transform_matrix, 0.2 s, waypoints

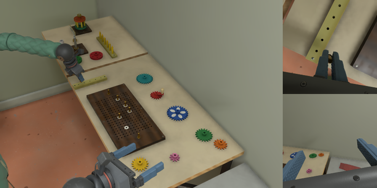R 650 -358 425, 93 37 -7, 37 -89 25, 110. L 568 503 76, 29 14 -95, 43 -90 0, 9. Base. Camera 475 -867 1121, 23 72 -65, 95 -30 1
right matrix: -0.026 0.372 0.928 0.650 0.256 -0.895 0.366 -0.358 0.966 0.247 -0.072 0.425; gripper: 0.110
left matrix: 0.856 0.428 0.289 0.568 0.406 -0.904 0.135 0.503 0.319 0.001 -0.948 0.076; gripper: 0.009
base: 0.000 0.000 0.000

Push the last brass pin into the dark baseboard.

right matrix: -0.027 0.372 0.928 0.651 0.255 -0.895 0.366 -0.358 0.967 0.247 -0.071 0.425
left matrix: 0.905 0.298 0.304 0.607 0.283 -0.955 0.094 0.409 0.318 0.001 -0.948 0.083; gripper: 0.000
base: 0.000 0.000 0.001
